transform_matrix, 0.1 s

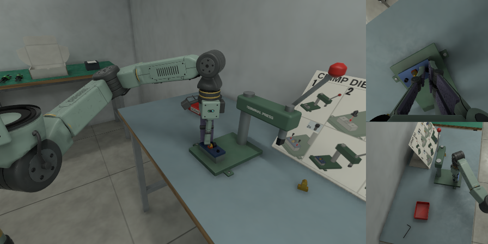R 673 -173 66, 0 0 -100, 74 68 0, 7. Base. Camera 211 -467 416, 67 58 -47, 65 -76 -1
matrix: -0.677 0.736 -0.002 0.673 0.736 0.677 -0.003 -0.173 -0.001 -0.003 -1.000 0.066; gripper: 0.007
base: 0.000 0.000 0.000

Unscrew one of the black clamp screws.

matrix: -0.944 0.331 0.000 0.673 0.331 0.944 -0.004 -0.173 -0.001 -0.003 -1.000 0.067; gripper: 0.006
